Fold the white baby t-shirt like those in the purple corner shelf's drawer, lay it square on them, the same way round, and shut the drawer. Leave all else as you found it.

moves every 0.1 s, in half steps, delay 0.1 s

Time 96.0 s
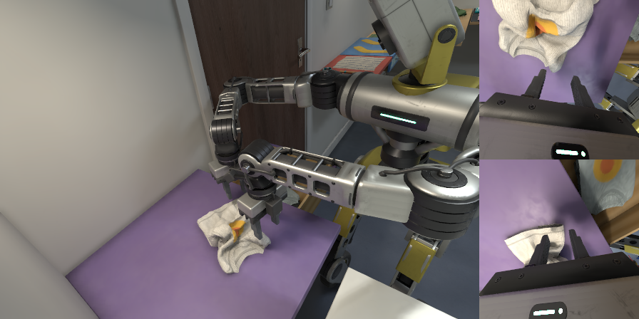C535 R481633394500600500589500545034e490580466 L501629355500600500576499565050e560572314

R502512493500508500496 L493524504
R500512494500508500500 L494524502
R500514497499508498500 L496524501500498500497e498508504
R502518499498508501500 L497524500e498506501
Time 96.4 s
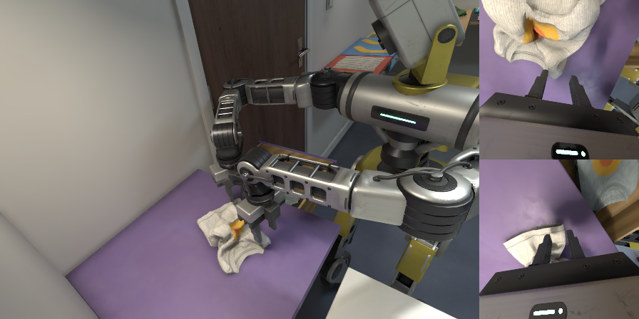C535 R482636393500600500592500538030e489581465 L499635356500600500576500565040e559575316

R500520500 L498526501
R500520500500502500500 L500524500
R500518500 L500520500
R500516500 L500514500
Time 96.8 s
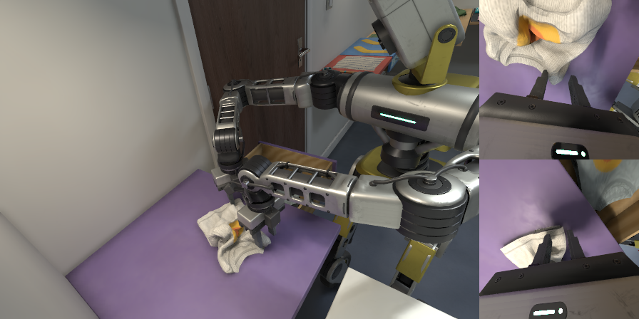C535 R482639393500600500593500536030e490582465 L499639356500600500575500566040e559577317

R500512500 L500510500
R500506500 L500506500
hold
hold
